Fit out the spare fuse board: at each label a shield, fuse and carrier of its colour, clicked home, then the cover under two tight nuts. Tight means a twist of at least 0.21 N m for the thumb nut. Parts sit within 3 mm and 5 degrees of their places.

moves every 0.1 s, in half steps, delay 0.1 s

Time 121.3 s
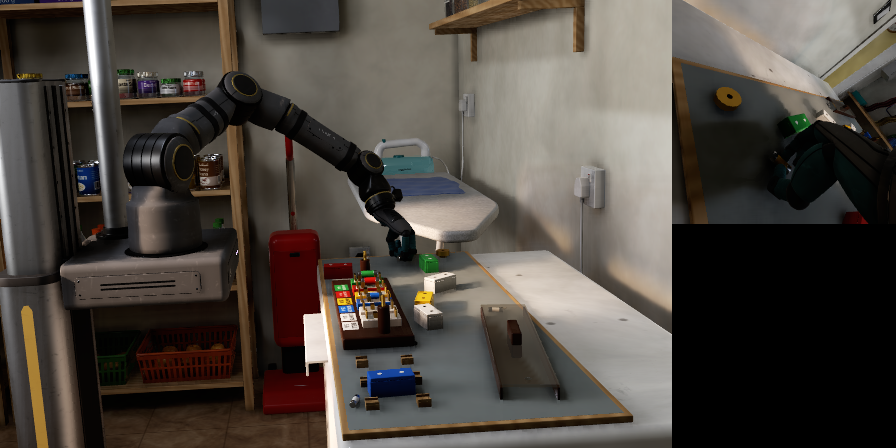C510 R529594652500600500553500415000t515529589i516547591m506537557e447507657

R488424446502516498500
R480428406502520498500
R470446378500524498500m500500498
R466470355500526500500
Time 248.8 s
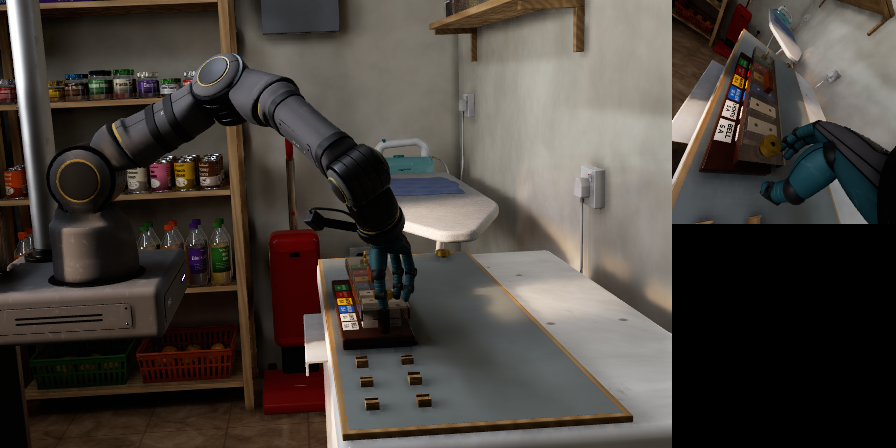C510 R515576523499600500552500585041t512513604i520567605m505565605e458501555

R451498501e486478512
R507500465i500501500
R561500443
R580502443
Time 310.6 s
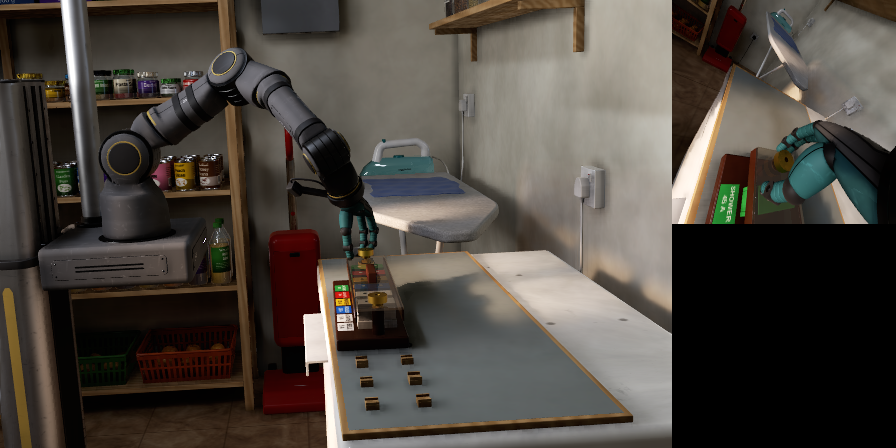C510 R507576597500600501555499584045t513513604i521570606m507571606e452497631

R499502532
R444498560i499496500m500499500e473450557
R420498548i500498500
R453498503i500499500m500501500
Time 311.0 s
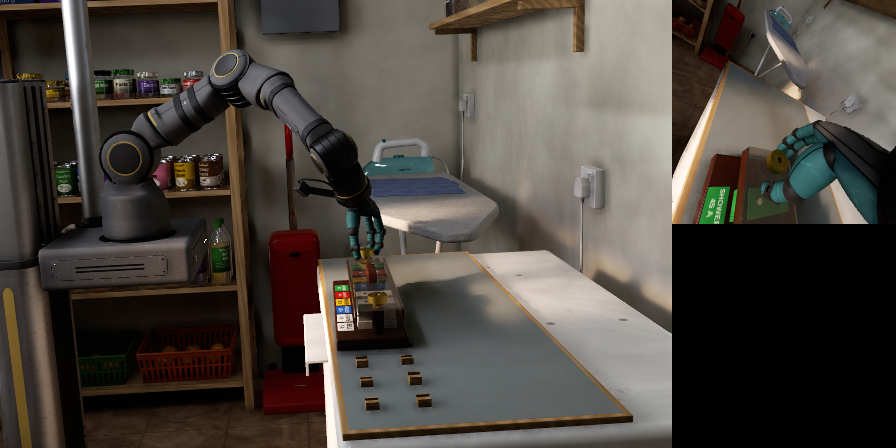C510 R507576600500600501555500583040t513513604i520565605m505565605e452498631

R508500463
R558500440i500501500
R576502441
R545502483m498492499
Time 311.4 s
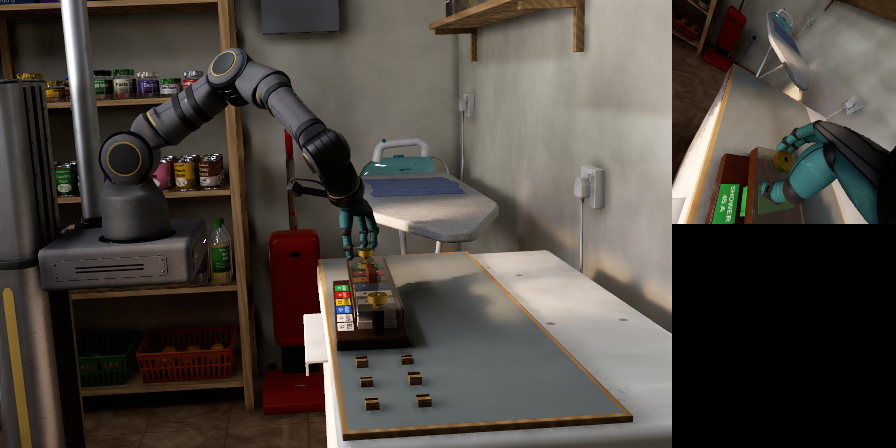C510 R507576597500600501555499584045t513513604i521571606m506571606e452497631

R503500531i498492499e498490528
R482498554m500499500e489472545
R483498542i500498500
hold
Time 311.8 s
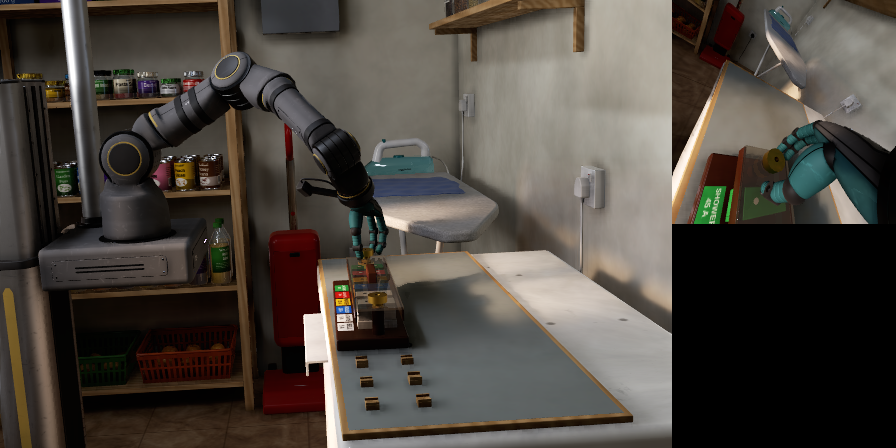C510 R509576600500600501555500583039t513513604i519565605m505565605e453499631

Ri500501501
hold
hold
R463498504
R436500506
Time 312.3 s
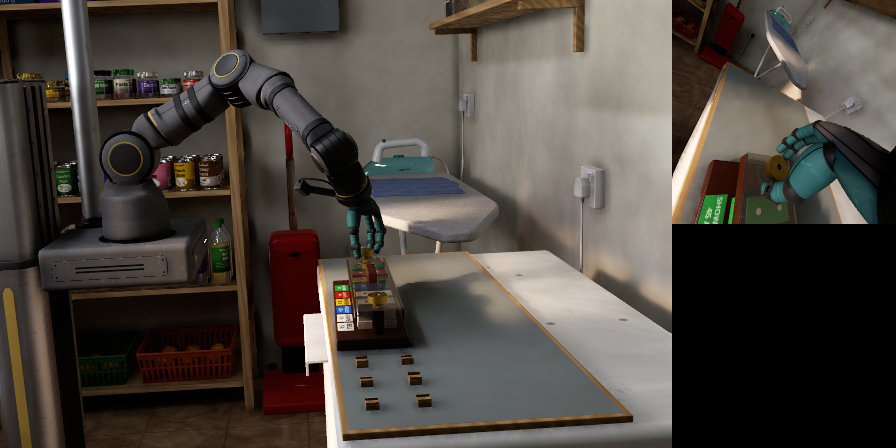C510 R509576601500600501555500583040t513513604i520566606m505565605e452498632

R455498487
R508498461
R558500440
R578502441
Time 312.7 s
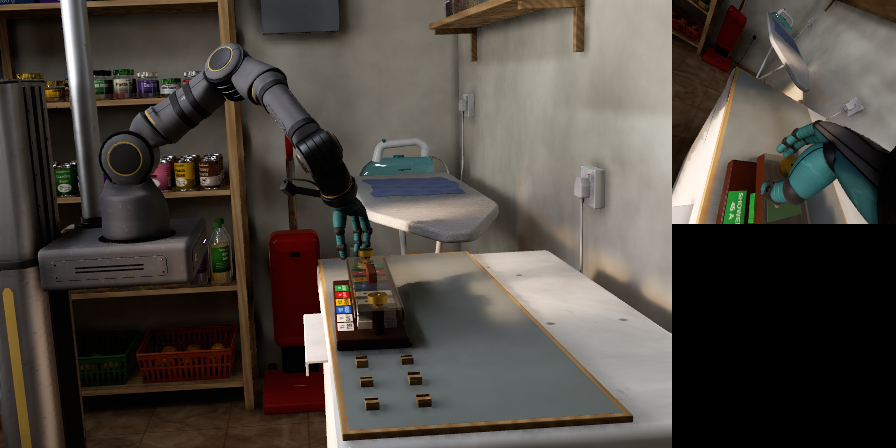C510 R504576599500600501555499583043t513513604i520566606m507571606e450495633

R545502483m498492499e517530484
R499500534i499491499e495486532
R446498562i500495499e475450557
R419498550i500498500e466442549
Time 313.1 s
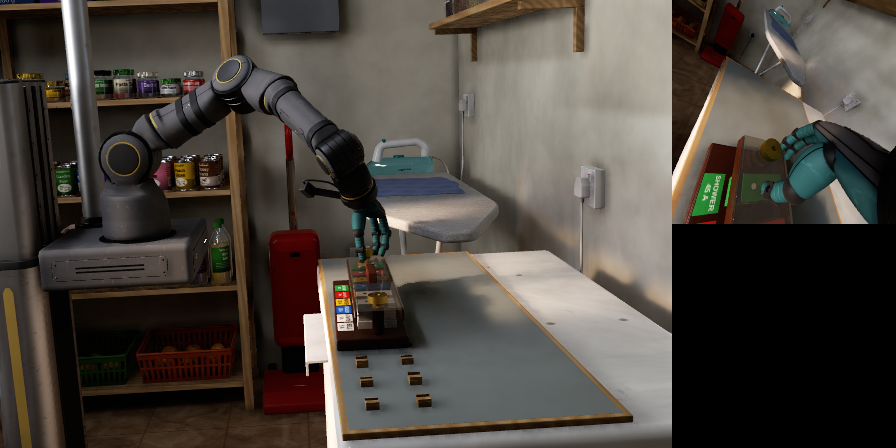C510 R510576597500600501555500583040t513513604i520566605m505565605e454500628

R451500503m500501500
R508500463i500501500
R558500440
R576502441
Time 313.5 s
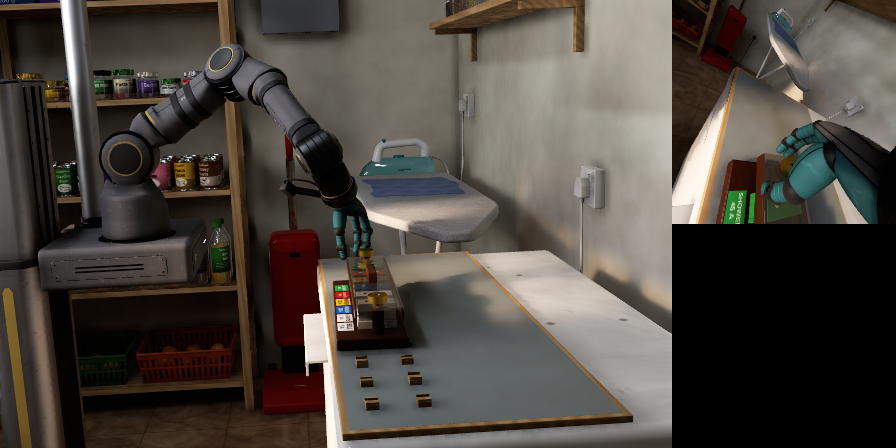C510 R504576599500600501555499583042t513513604i520565605m507571606e450495633

R545502483m499492499
R499502532i498492500e494486527
R446498561i499494500e475450557
R420498548i500497500
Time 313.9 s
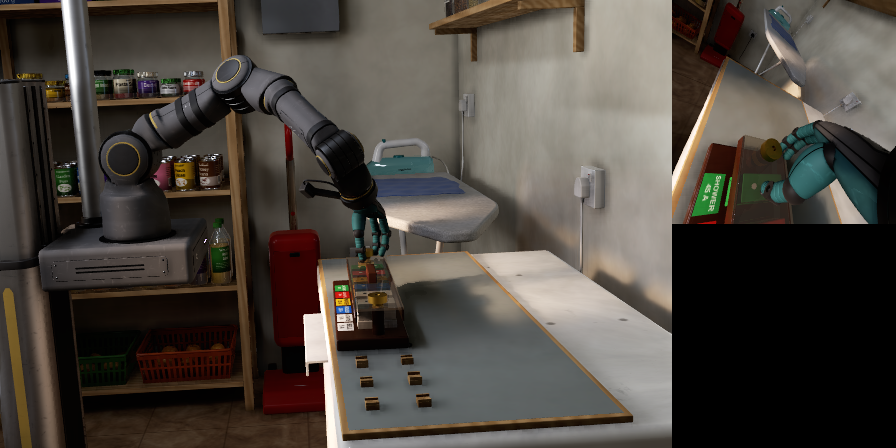C510 R510576597500600501555500583040t513513604i520566605m506565605e454500628

R451498503i500499500
R507500465i500501500
R558500440
R578502441m499498500
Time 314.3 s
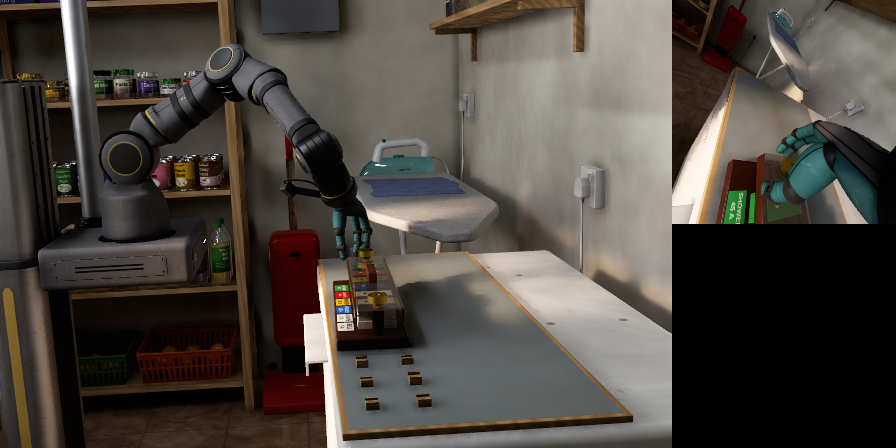C510 R504576599500600501555499583042t513513604i520565605m507570606e450495633

R545502483m498492499
R499502532i498492500e493486529
R446498561m500499500e475450557
R420498548m500501500e468444550
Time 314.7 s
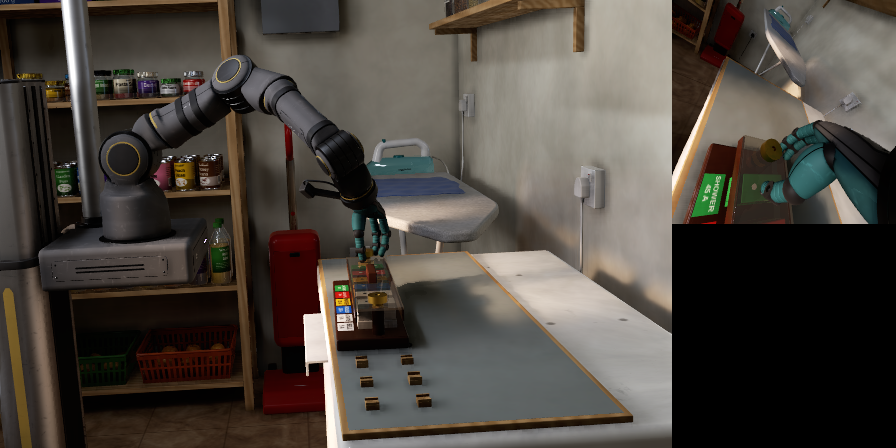C510 R510576597500600501555500583040t513513604i520566605m506565605e454500628

R451498503m500501500e486476512
R508500463i500501500
R558500440
R576500441
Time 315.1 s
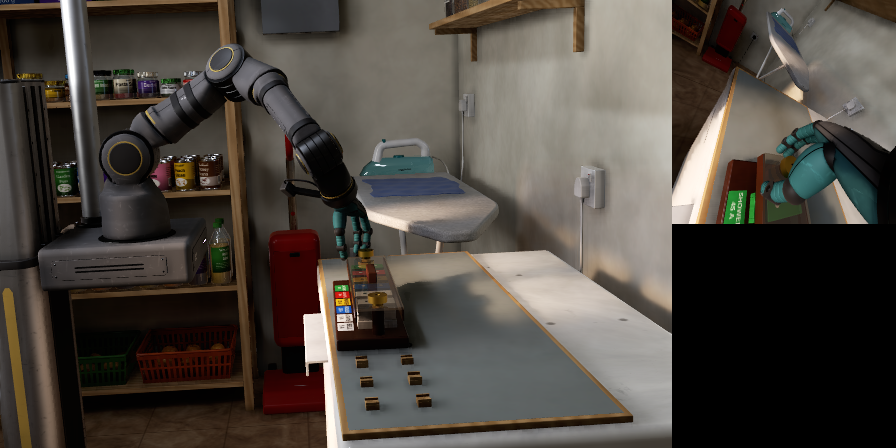C510 R504576599500600501555499583042t513513604i520565605m507571606e451495633

R545502481m498492499
R504502529i498492500
R484500552i500495500m500499500
R484498540i500498500
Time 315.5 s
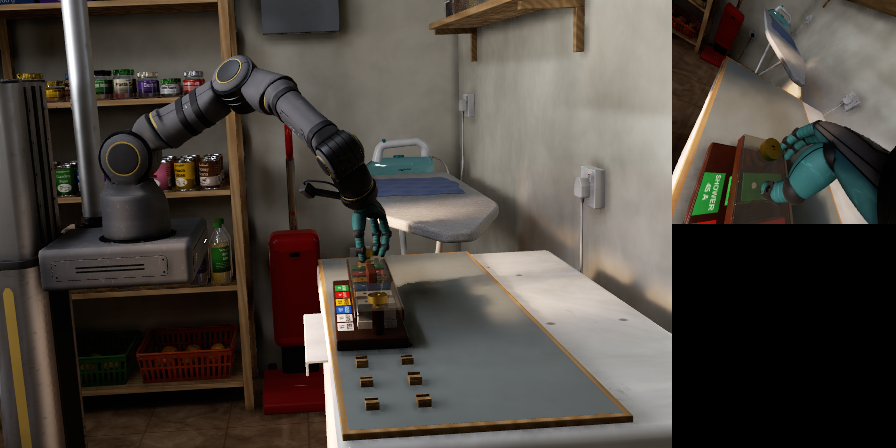C510 R510576597500600501555500583040t513513604i520566605m505565605e454500628

hold
Ri500501500
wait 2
Rt500505501i500495500m500495500
R500498500498500500500
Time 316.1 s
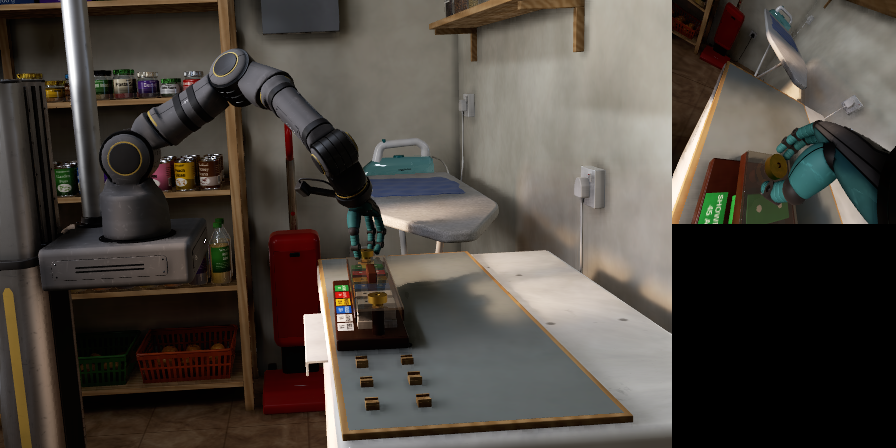C510 R509576600500600501555500583040t513513604i520566605m506565605e452497631

Ri500495500m500495500
Rt500505500i500495500m500495500
R500500500t500505500i500495500m500495500
Rt500505500i500494500m500495500
